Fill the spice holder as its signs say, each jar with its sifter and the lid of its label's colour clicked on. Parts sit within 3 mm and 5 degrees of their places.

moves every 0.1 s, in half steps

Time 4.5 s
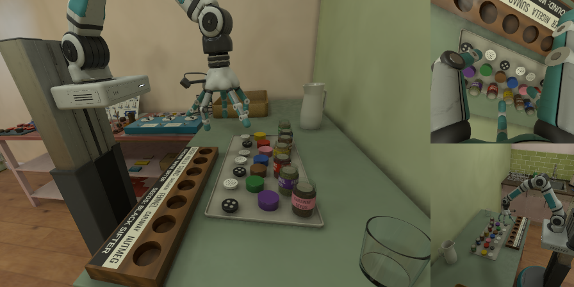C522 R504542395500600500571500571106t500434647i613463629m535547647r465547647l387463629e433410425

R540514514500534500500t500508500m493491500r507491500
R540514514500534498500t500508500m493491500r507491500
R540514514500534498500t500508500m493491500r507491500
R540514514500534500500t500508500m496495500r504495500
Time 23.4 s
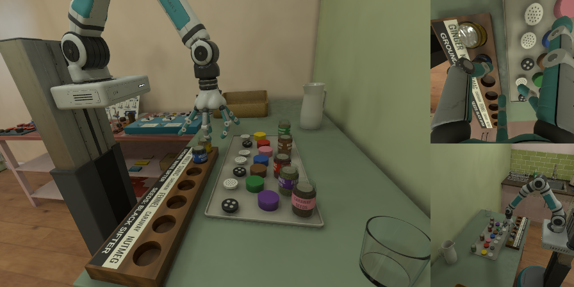C522 R496557410499600499530499405065t500460647i608465633m524533647r476532646l393465635e437412430

R597504462500510500500i504498496l493498494
R597510462500510498500r500500501l494498494
R597510462500510498500l496499496
R597510462500510498500i501500499l497499497
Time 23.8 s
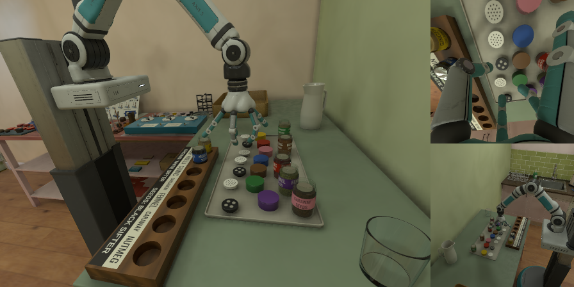C522 R518559402499600500523500403065t500460647i612463630m524533647r476533647l390464632e448423425

R597510464500510498500l498499498
R597512464500512498500
R595512464500510498500l496499496
R584512468500508498500
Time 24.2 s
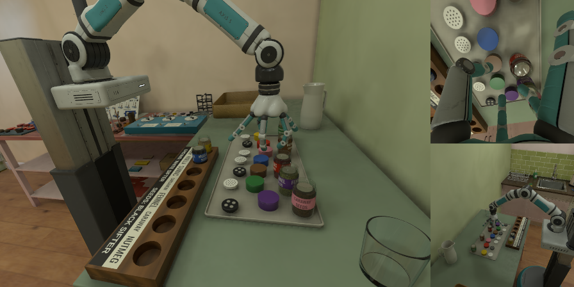C522 R539562394499600500515500401065t500460647i612463629m524533647r476533647l390464632e459439421

R566512476500508498500
R543510482
R524508489
R509504495
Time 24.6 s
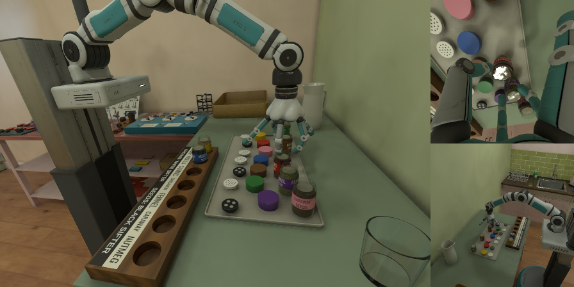C522 R547565390499600500512500401065t500460647i612463629m524533647r476533647l389464631e464450419

hold
hold
hold
R498498500500502498500
hold
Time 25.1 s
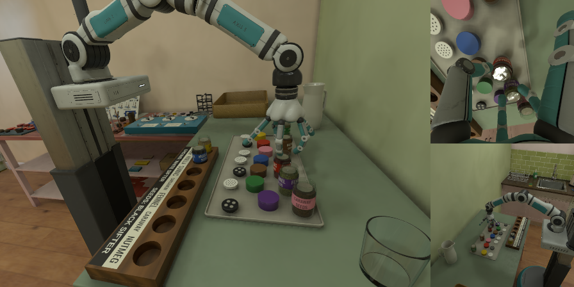C522 R548565390500600500512500401065t500460647i612463629m524533647r476533647l389464631e464451419

hold
R500514502t500502500m499498500r502498500l498499498
R500530502t500505500m497496500r504495500
R500530502t500508500m495493500r506493500
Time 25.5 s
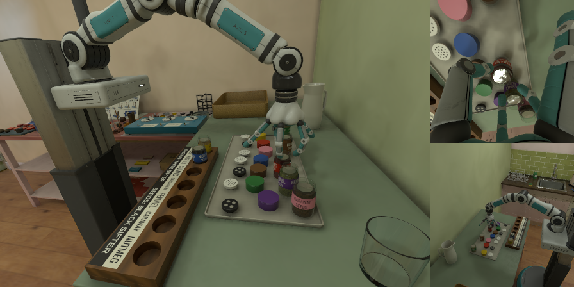C522 R548568391500600500511500401060t500462647i612463629m523531647r478531647l389464631e465453419

R498518500498498500500t500510500m494492500r504495500
R498508500t500505500m497496500r504495500
R496502499500500500500t500504500m497496500r503496500
Rt500505498i499500501m497496498r503495498l499500499
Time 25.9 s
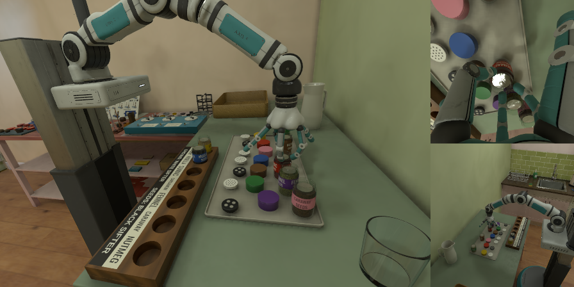C522 R548571391500600500512500401045t500470647i612463629m518525647r482526648l389464631e465455419

Rt500512494i495502505m494491495r507490494l502501502
Rt500516492i494502505m492489494r509487493l505502504
R498496500t500514493i494502505m493491495r508488494l507502506
R496484499t500515493i494502505m492490495r508487494l506502505
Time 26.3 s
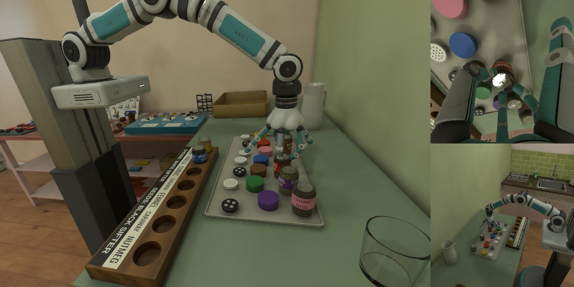C522 R548571391500600500512500401042t500472646i607465634m517523646r483524646l394466635e465455419

R492468501t500516492i494502505m492489494r508486493l506502505
R475448502500498500500i494502504r509486493
R457436504500496500500i494502504
R429444503500494500500i496501503
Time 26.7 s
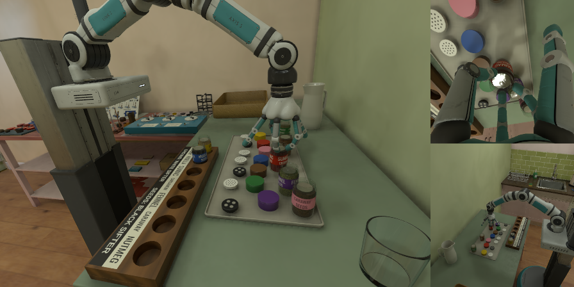C522 R543562391500600500513500401041t500472646i599468640m516523646r483524646l399467639e461444420

R406462506500490500500i494502503
R394480506500490500500i497501502
R392494506500490502500
R392500508502490502500i498501501
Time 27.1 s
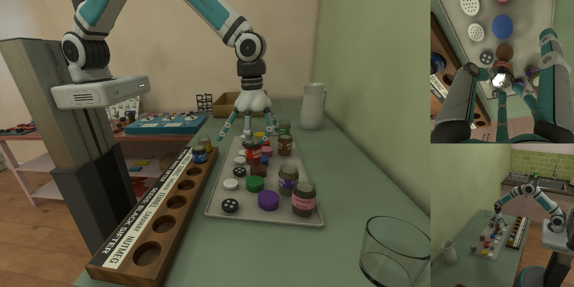C522 R522557393501600499520499402041t500472646i596469642m516523646r483524646l399468640e450427421

R392502508502490502500i499500501
R390502507500490500500
R390502507500490500500
R390502507500490502500i504499498l501500501
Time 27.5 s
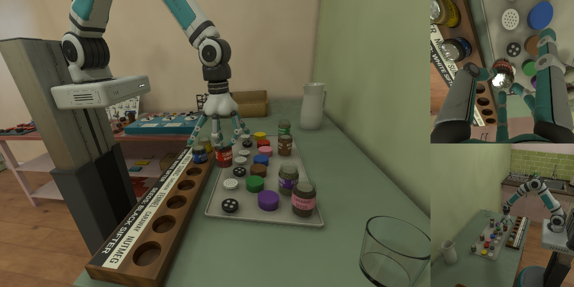C522 R501558394501600500527499404041t500472646i596469643m516523646r483524646l399468640e439416421

R394502506500490502500
R406504506500490502500
R422506504500492500500
R447506502
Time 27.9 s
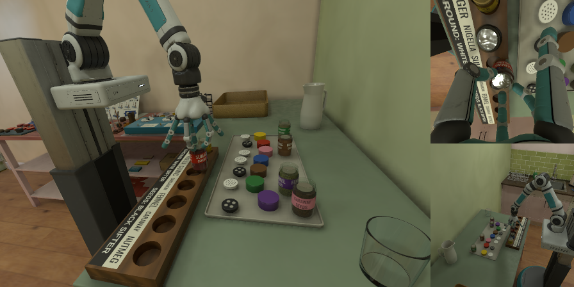C522 R478559396501600500535499406041t500472646i597468642m516523646r483524646l402468641e431410422

R469506501500498502500
R486502502500498502500
hold
hold
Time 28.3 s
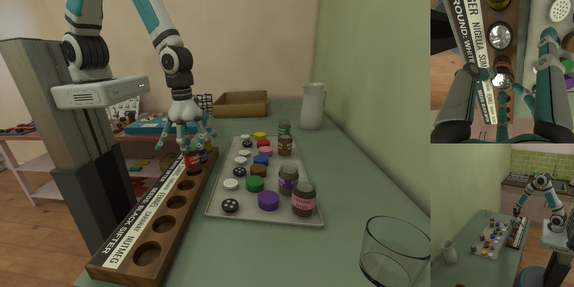C522 R474560397500600500536500407041t500472646i597468642m516523646r483524646l402468641e430409422

hold
hold
R500504500
R500510500502500500500
R500514500
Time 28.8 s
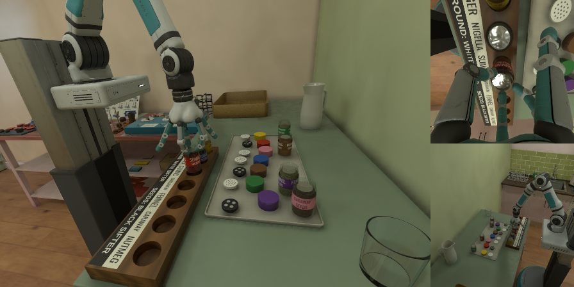C522 R475562397500600500536500407041t500472646i597468642m516523646r483524646l402468641e431410421

R498518500
R496526501
R496530501
R498524500
